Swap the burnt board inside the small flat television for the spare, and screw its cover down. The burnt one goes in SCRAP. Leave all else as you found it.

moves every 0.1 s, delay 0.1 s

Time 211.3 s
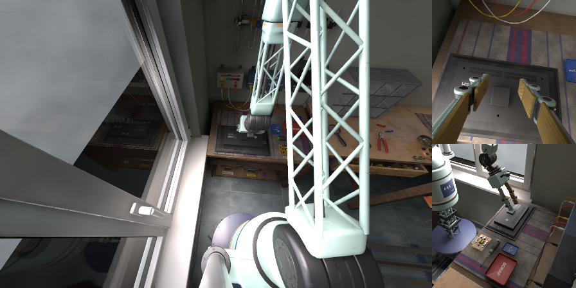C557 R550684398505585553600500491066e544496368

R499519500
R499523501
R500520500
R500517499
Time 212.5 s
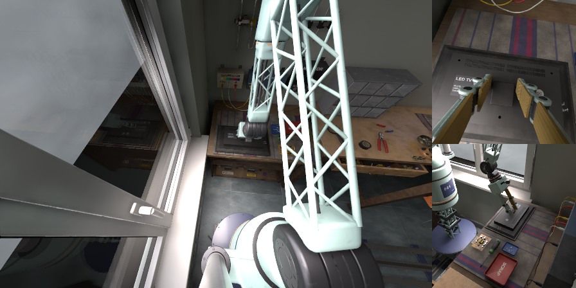C557 R549697398505585553600500491047e543510378

R500500500500500500490
R500500500500500500490
R500500500500500500490
hold
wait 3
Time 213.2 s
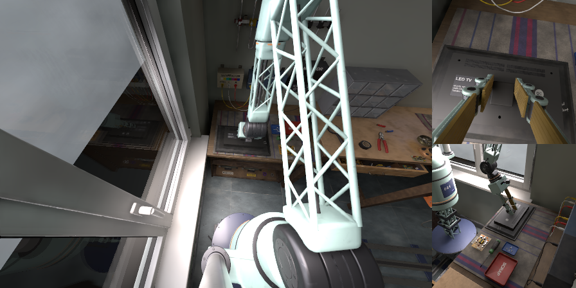C557 R549697398505585553600500491047e543510377

hold
hold
R500486501
R501473505
R502470518
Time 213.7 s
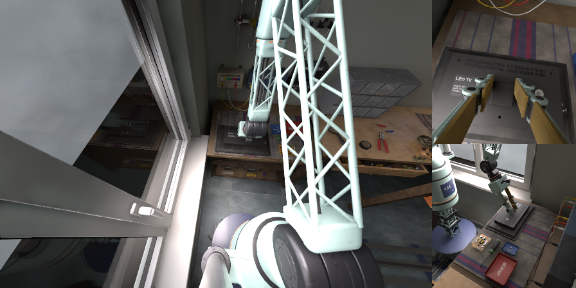C557 R549691399505585553600500491047e544503373

R503476535
R504487548
R505493553
R505499556
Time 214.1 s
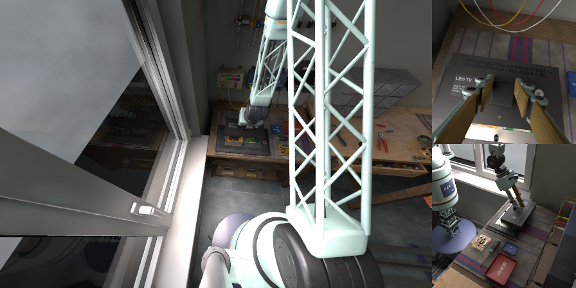C557 R551685414505585552600500491047e546495368

R505500556
R505500556
R505503554
R504515541
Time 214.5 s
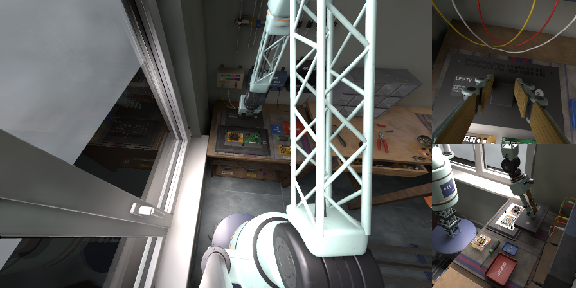C557 R553686441505586551600500491047e550498370

R502528526
R501534513
R500530503
R500522498
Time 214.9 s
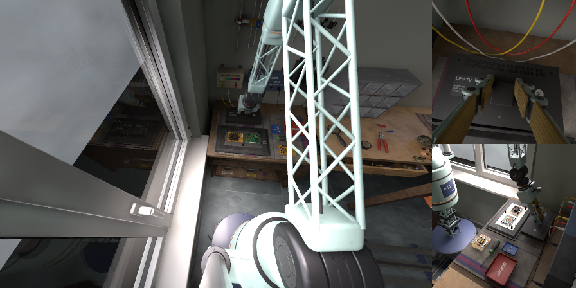C557 R554697449505585553600500491047e550510378

R500517498
R500509498
hold
hold
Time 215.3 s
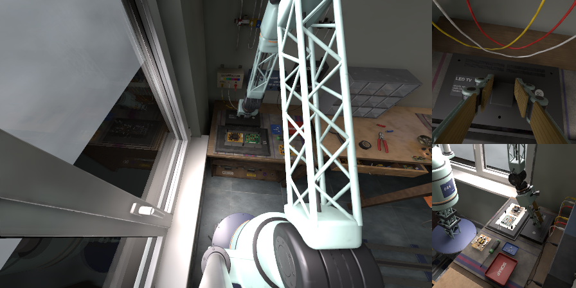C557 R554702448505585553600500491047e550514381

hold
R500500500
hold
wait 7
R500500500500500500519
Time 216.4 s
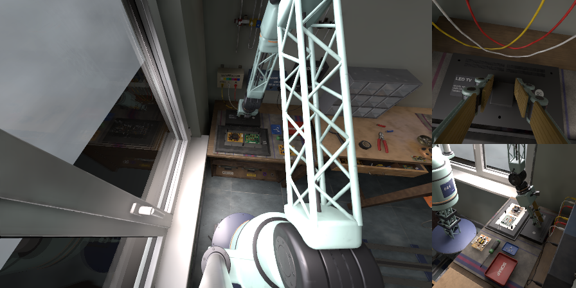C557 R554702448505585553600500491047e550514381

hold
hold
hold
hold
hold
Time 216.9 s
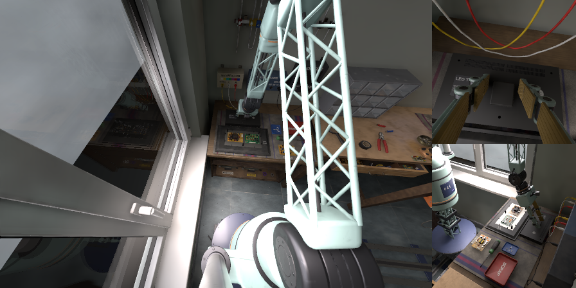C557 R554702448505585553600500491066e550514381

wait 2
R500488500
R499475498499501501500
R496466488494510505500
R494469477488519509526
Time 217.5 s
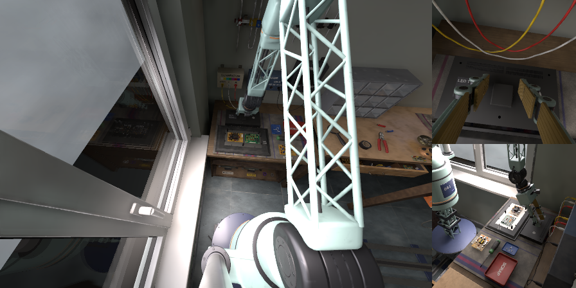C557 R554697448505585553600501491066e550510378

R490478468484525513500
R489489463482527516500
R490498467483524516500
R491500471486520516500
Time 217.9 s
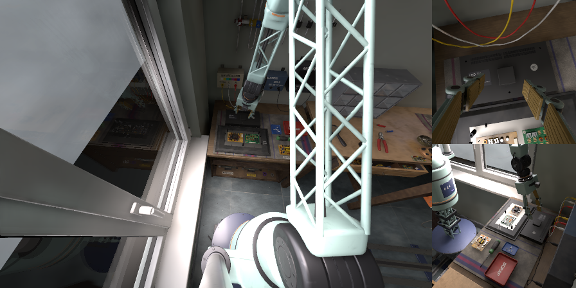C557 R549687434502595531587513453092e550495367

R492502469486521518500
R490502468485524521500
R489501466484526523500
R489501466483527524500
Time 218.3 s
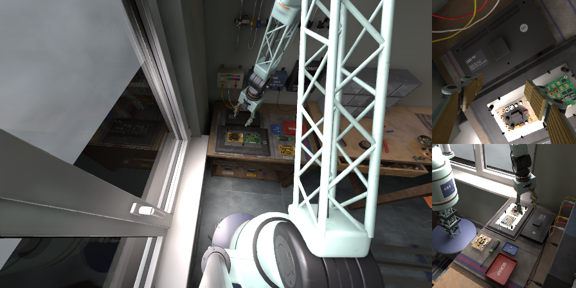C557 R545687421485598514562521424092e559494367

R490503467483527525500
R491504469483527526500
R491507472484526526500
R492508475486525524500
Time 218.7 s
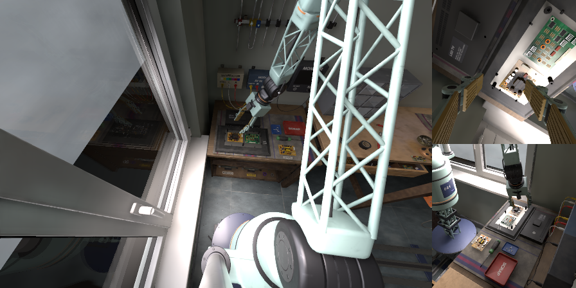C557 R541688407456590504519514403092e575500370

R494509480489520520500
R496506486492514515500
R498504493495507509500
R499502497
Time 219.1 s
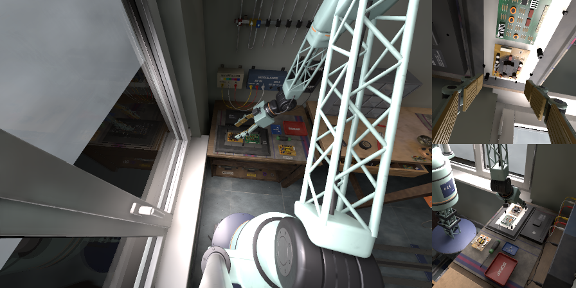C557 R539690400437578507491501400092e587509374

hold
hold
R498510500
R496521500
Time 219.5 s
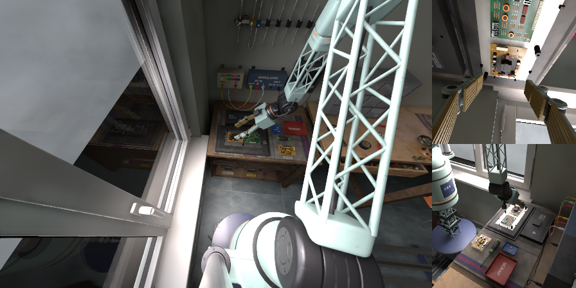C557 R539691400436577506490500400092e588511375

R495525501
R496521500
R498517500
R499515500
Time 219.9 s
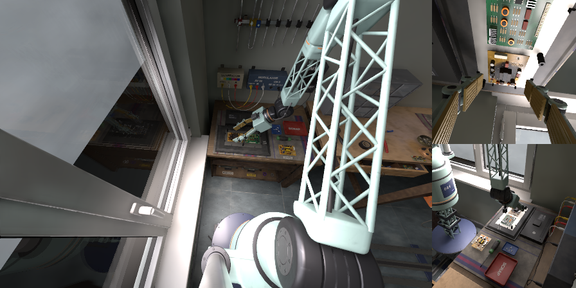C557 R537701399436576506491500400092e588520380

R500509500
hold
hold
R500499500500500499476
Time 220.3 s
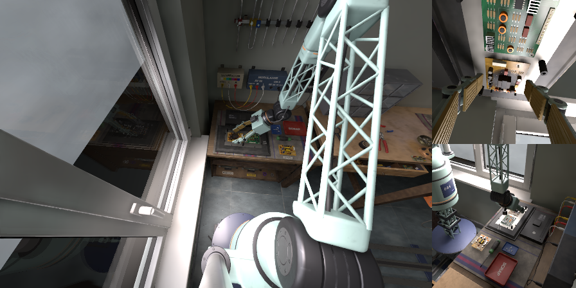C557 R537704400436576506491500400092e588522381

hold
R500500500
hold
hold
